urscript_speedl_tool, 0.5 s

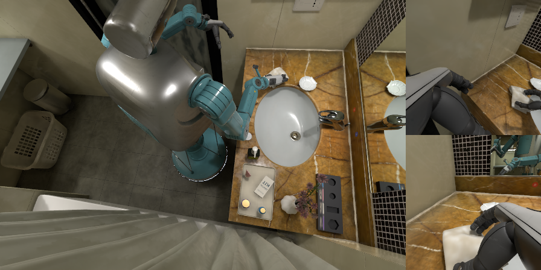R 275 1045 714, 20 71 67, 98 -10 -19, 67, tips 14 6 124, 21 87 125, 4 90 125. L 3 849 820, 48 70 -53, -54 -25 -81, 96, tips 15 12 123, 21 -106 124, 4 -106 125. Base. Camera 1880, -13 93 34, 99 13 0

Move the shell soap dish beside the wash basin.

speedl(in_tool([0.067, 0.011, -0.069, 0.00, 0.00, 0.00]), a=5) # right
rq_move(98) # right
set_thumb([0.001, 0.002, 0.000]) # right
set_index([0.000, -0.001, 0.000]) # right
set_middle([0.000, -0.015, 0.002]) # right
speedl(in_tool([0.000, 0.000, 0.000, 0.00, 0.00, 0.00]), a=5) # left
rq_move(0) # left
set_thumb([0.000, 0.000, 0.000]) # left
set_index([0.000, 0.000, 0.000]) # left
set_middle([0.000, 0.000, 0.000]) # left
set_base([0.000, 0.000, 0.000])
